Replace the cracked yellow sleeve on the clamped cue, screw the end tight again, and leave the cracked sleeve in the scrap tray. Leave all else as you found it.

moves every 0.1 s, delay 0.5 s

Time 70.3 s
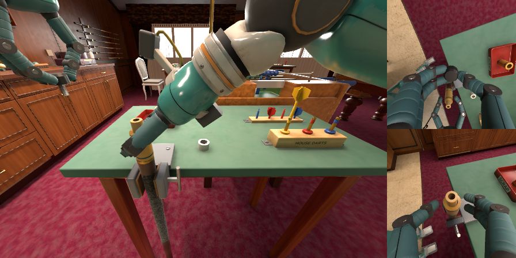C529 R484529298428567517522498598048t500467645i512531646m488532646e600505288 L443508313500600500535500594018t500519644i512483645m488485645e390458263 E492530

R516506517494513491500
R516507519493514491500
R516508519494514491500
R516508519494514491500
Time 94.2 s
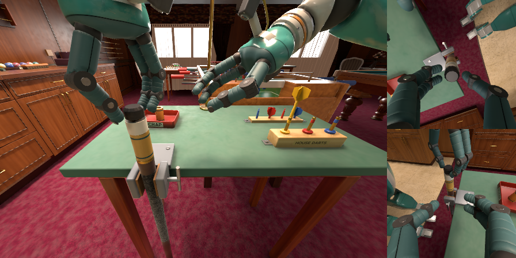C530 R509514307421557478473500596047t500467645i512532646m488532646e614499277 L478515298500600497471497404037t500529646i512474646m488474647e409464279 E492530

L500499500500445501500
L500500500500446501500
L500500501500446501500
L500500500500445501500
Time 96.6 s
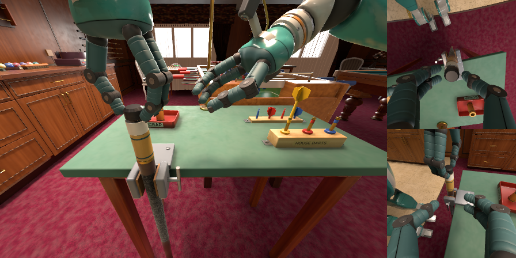C529 R511517308421557477472500596047t500467645i512532646m488532646e616502279 L481518299500600497400500508038t500528646i512473646m488473647e411461279 E492530

Lt500488500i500512500m500512500
L500500500500501500500t500488500m500512500
L500500500500502500500t500495500i500508500m500507500
L501500500500504500500t500493496i500503498m500503498
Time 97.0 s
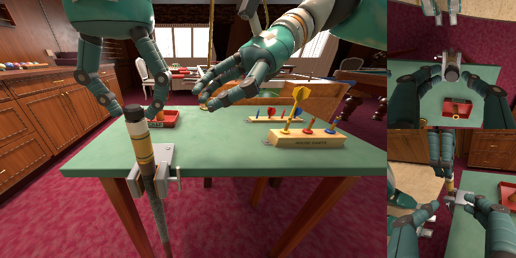C529 R511517308421557477472500596047t500467645i512532646m488532646e616502279 L481518299500600497400500498038t500528646i512473646m488473647e410461279 E492530

L501500500500512500500t500480490i500511494m500512494
L501500500500523500500t500469482i500520490m500521489
L501499500500537499500t500469482i500521490m500522489
L501498500500548498500t500468483i500522491m500523490
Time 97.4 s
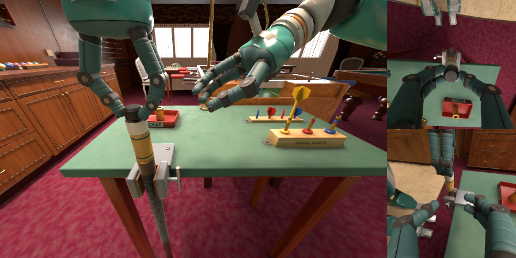C529 R511517308421557477472500596047t500467645i512532646m488532646e616502279 L480518299500600497400500499022t500520647i512482647m488482647e410461279 E492530

L501498500500553498500
L501498499500555499500
L502498499500555499500i500523490m500524489
L501498499500554499500
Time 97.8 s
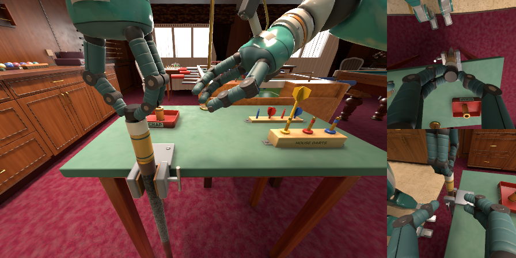C529 R511517308421557477472500596047t500467645i512532646m488532646e616502279 L480518299499600497409501541018t500518644i512483645m488483645e411462279 E492530

L501498499500554499500
L501498499500555499500
L500498498500555499500
L500498498500555499500
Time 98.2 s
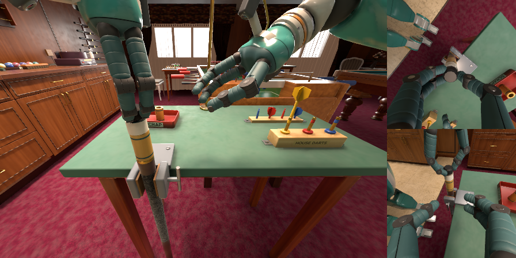C530 R511517308421557477472500596047t500467645i512532646m488532646e616502279 L480518299499600497458502591018t500518644i512483645m488483646e410463279 E492530

L500498499500555499500
L499498499500554499500
L499498499500554499500e499498499
L499498499500554499500
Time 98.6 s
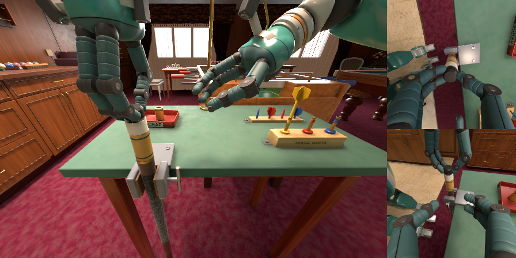C530 R509514307421557478473500596047t500467645i512532646m488532646e614499277 L479515298499600498538502593018t500518644i512483645m488483646e409462278 E492530

L499498500499555499500
L499498500499555499500
L499498500500554499500
L499498500500554499500
